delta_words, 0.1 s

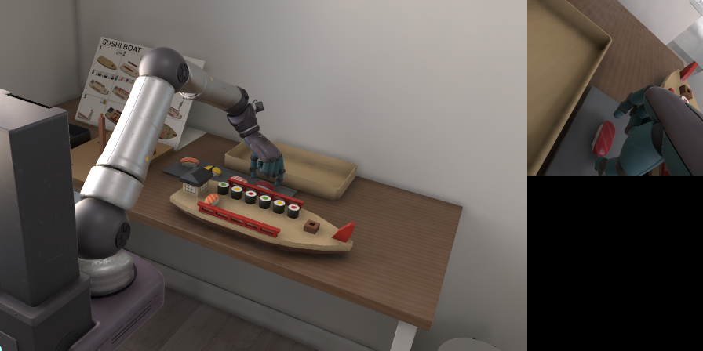R 74 675 1296, 0 100 0, 88 0 -48, 39, tips 15 10 124, 15 84 125, 7 44 74, -10 40 66, -21 39 60. Base. Camera 721, 5 46 89, 100 -10 0

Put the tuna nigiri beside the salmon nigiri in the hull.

R right 1 up 6 open 1t500501500i500500500m500500500r500500500l500500500 B500500500
